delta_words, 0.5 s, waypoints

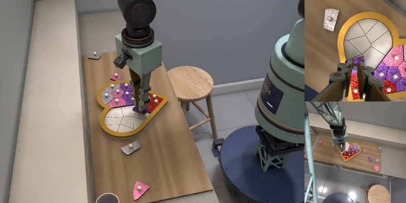R -42 695 715, 0 100 0, -63 0 77, 12. Base. Camera 783, -1 70 72, 100 1 0

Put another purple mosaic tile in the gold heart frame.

R right 1 down 4 away 4 ccw 3 close 12 B500500500
